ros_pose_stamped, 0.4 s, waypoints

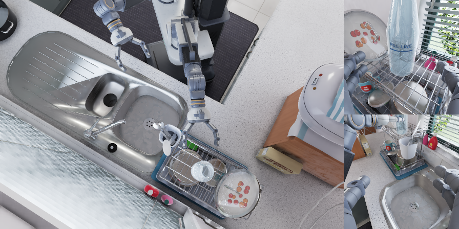R 347 441 562, -26 88 -40, 96 29 0, 100, tips 0 -59 146, 12 58 147, -12 58 147. L 177 847 536, 18 95 -24, 98 -19 -2, 110, tips 0 64 146, 12 -63 146, -12 -63 146. Camera 321 920 1545, -6 -21 -98, -96 26 0
right_pose: {position: {x: 0.3467, y: 0.4410, z: 0.5624}, orientation: {x: -0.499, y: -0.673, z: -0.327, w: 0.438}}
right_gripper: {position: 0.0997}
right_thumb: {thumb_x: 0.0000, thumb_y: -0.0589, thumb_z: 0.1457}
right_index: {index_x: 0.0115, index_y: 0.0580, index_z: 0.1471}
right_middle: {middle_x: -0.0115, middle_y: 0.0579, middle_z: 0.1466}
left_pose: {position: {x: 0.1766, y: 0.8469, z: 0.5363}, orientation: {x: -0.613, y: -0.496, z: -0.469, w: 0.397}}
left_gripper: {position: 0.1100}
left_thumb: {thumb_x: 0.0000, thumb_y: 0.0643, thumb_z: 0.1456}
left_index: {index_x: 0.0115, index_y: -0.0630, index_z: 0.1462}
left_middle: {middle_x: -0.0115, middle_y: -0.0626, middle_z: 0.1465}

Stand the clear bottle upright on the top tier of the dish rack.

right_pose: {position: {x: 0.3468, y: 0.4411, z: 0.5624}, orientation: {x: -0.499, y: -0.673, z: -0.327, w: 0.438}}
right_gripper: {position: 0.1002}
right_thumb: {thumb_x: 0.0000, thumb_y: -0.0591, thumb_z: 0.1456}
right_index: {index_x: 0.0115, index_y: 0.0584, index_z: 0.1470}
right_middle: {middle_x: -0.0115, middle_y: 0.0583, middle_z: 0.1465}
left_pose: {position: {x: 0.1755, y: 0.8391, z: 0.5397}, orientation: {x: -0.614, y: -0.497, z: -0.468, w: 0.397}}
left_gripper: {position: 0.1099}
left_thumb: {thumb_x: 0.0000, thumb_y: 0.0645, thumb_z: 0.1455}
left_index: {index_x: 0.0115, index_y: -0.0629, index_z: 0.1461}
left_middle: {middle_x: -0.0115, middle_y: -0.0630, middle_z: 0.1464}
